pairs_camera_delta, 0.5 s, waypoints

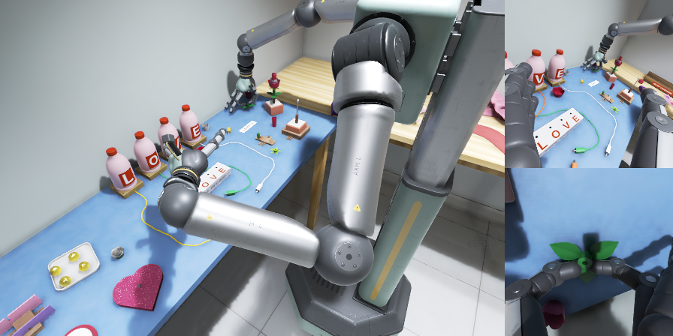R -30 -305 1425, 0 78 63, -87 31 -39, 8, tips 0 -18 128, 23 96 135, 0 8 130, -23 96 135. L -150 -71 769, 0 -60 80, 95 -25 -19, 126, tips 0 76 145, 23 -74 147, 0 -74 147, -23 -74 147. Base. Camera 1492, -4 -76 -65

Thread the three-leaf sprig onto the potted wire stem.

R: position x=+11 y=-74 z=-86 rotation rx=+1.9 ry=+0.8 rz=+0.9 grip=-8 thumb thumb_x=+0 thumb_y=+5 thumb_z=-1 index index_x=+0 index_y=-7 index_z=+5 middle middle_x=+0 middle_y=-7 middle_z=-3 ring ring_x=+0 ring_y=-7 ring_z=+5 | L: position x=+1 y=+0 z=+0 rotation rx=+0.0 ry=-0.1 rz=+0.1 | base forward=+0 left=+0 turn_left=+0.0
